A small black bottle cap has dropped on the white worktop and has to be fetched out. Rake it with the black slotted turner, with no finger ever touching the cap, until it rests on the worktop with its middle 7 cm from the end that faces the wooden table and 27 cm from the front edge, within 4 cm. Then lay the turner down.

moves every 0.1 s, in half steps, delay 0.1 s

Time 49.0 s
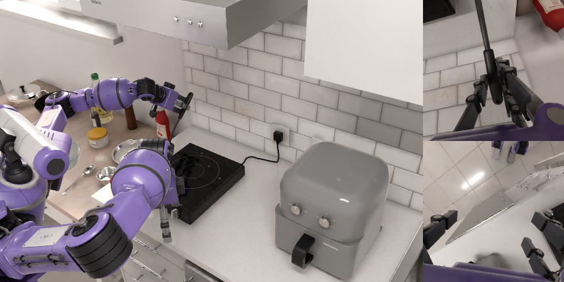C535 R454724470500600500489500599128e438654388 L454734651546566559422498563023e341706613

L489500485
L494500493
hold
hold
hold
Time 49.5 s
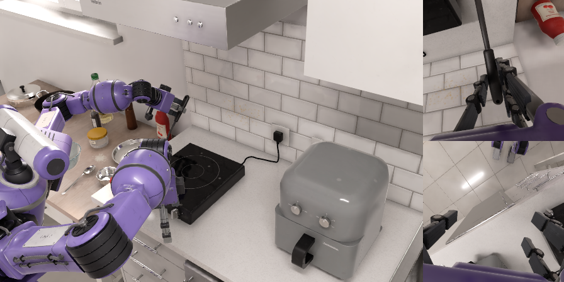C535 R454724470500600500489500599128e438654388 L450735647546567558422498563023e339707613

L503494503
L505486509498500499500
L507482520495498502500
L507486531491498505500
L504500545486496509500
L502512555478496513500
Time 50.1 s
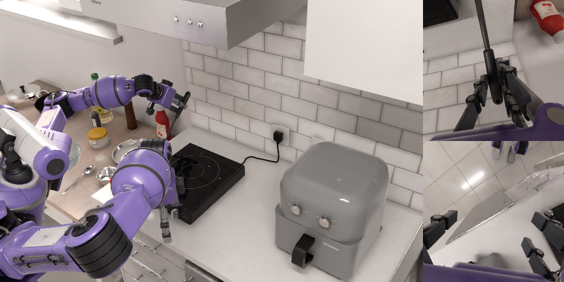C535 R454724470500600500489500599128e438654388 L452732651544570556422499562023e342704613

L499526556473494515500e537452500
L500534549473494515500
L501528535477494514500
L504518517483496510500
L502516512486496509500
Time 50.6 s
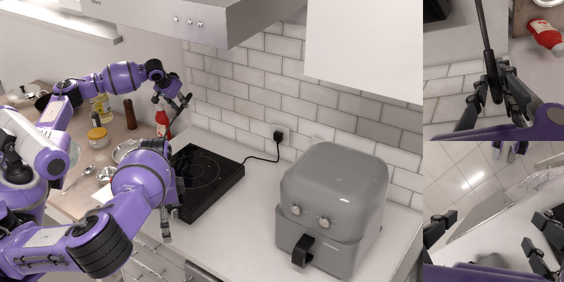C535 R454724471500600500489500599128e438654388 L452739665531587539418503558023e354692613

L502518512487496510500
L510518506486496509500
L519524495483496510500
L526524484481498514500
L537522467481498516500
